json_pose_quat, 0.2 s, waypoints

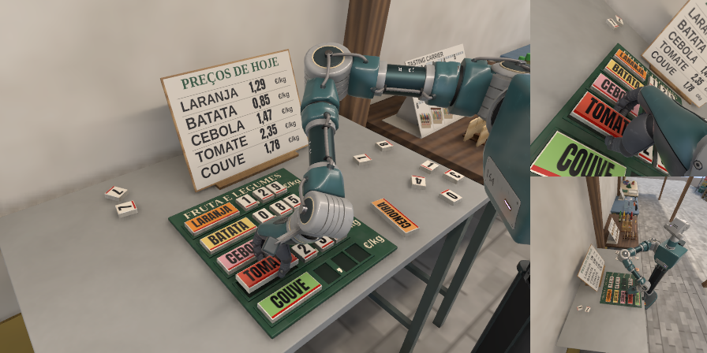R 479 16 923, 0 1 -100, 72 -70 0, 42, tips 15 18 124, 23 75 125, 6 74 126, -10 43 56, -22 42 51. Base. Camera 448 572 1536, 8 -81 -58, -99 -11 3
{"arm": {"position": [0.479, 0.016, 0.923], "rotation": [0.004, -0.921, -0.389, -0.004], "gripper": 0.042, "thumb": [0.015, 0.018, 0.124], "index": [0.023, 0.075, 0.125], "middle": [0.006, 0.074, 0.126], "ring": [-0.010, 0.043, 0.056], "little": [-0.022, 0.042, 0.051]}, "base": [0.000, 0.000, 0.000]}

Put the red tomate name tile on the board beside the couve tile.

{"arm": {"position": [0.479, 0.016, 0.916], "rotation": [0.003, -0.921, -0.389, -0.004], "gripper": 0.027, "thumb": [0.016, 0.028, 0.123], "index": [0.023, 0.070, 0.124], "middle": [0.006, 0.069, 0.125]}}
